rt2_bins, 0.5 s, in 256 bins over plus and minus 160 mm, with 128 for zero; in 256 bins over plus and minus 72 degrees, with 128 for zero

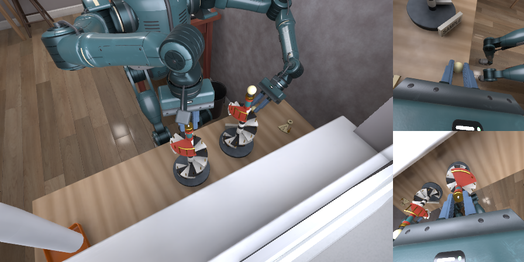R 568 -170 274, 1 0 -100, -33 -94 0, 22. L 479 201 26, -5 -70 -71, -100 7 0, 22. Base. Camera 833 -307 677, -49 29 -82, 53 85 -1

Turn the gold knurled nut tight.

0 129 128 128 128 129 26 255 128 128 128 128 128 128 255 128 128 128
